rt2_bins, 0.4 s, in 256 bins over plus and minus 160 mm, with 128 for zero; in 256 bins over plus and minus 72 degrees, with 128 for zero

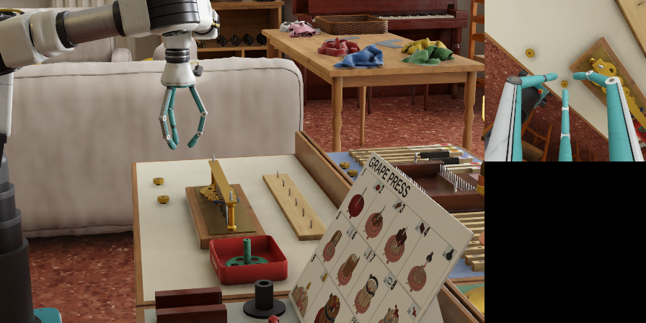R 468 -42 141, -1 1 -100, 15 -99 -1, 38, tips 0 -26 199, 22 13 199, -21 13 199. Camera 84 -1964 616, 26 93 -26, 96 -28 -2

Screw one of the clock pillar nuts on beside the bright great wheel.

0 109 190 118 128 128 158 199 128 128 128 128 128 128 128 128 128
